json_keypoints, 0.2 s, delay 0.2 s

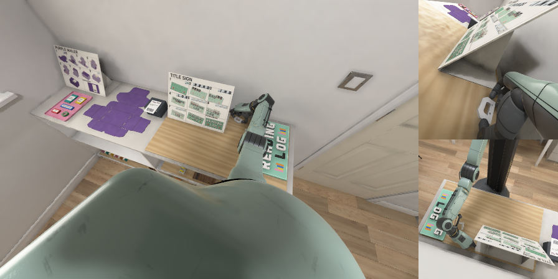R 705 307 18, 0 0 -100, 1 100 0, 35, tips 20 19 135, 20 94 137, 8 53 89, -13 48 80. Base. Head 41 58. Camera 82 45 792, 40 34 -85, 65 -76 0
{"arm": {"points": [705.7, 307.2, 138.5, 705.0, 279.1, 18.6, 705.7, 334.4, 18.4], "thumb": [20.2, 18.9, 135.5], "index": [20.4, 93.9, 136.7], "middle": [8.1, 52.8, 89.2], "ring": [-13.3, 48.2, 79.5]}, "base": [0.0, 0.0, 0.000], "head": [0.708, 1.018]}

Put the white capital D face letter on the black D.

{"arm": {"points": [705.9, 307.1, 135.8, 705.3, 281.5, 15.9, 706.1, 331.8, 15.7], "thumb": [21.7, 22.9, 129.0], "index": [21.9, 89.4, 130.2], "middle": [8.1, 53.0, 89.0], "ring": [-13.3, 48.4, 78.9]}, "base": [-0.1, 0.0, 0.000]}
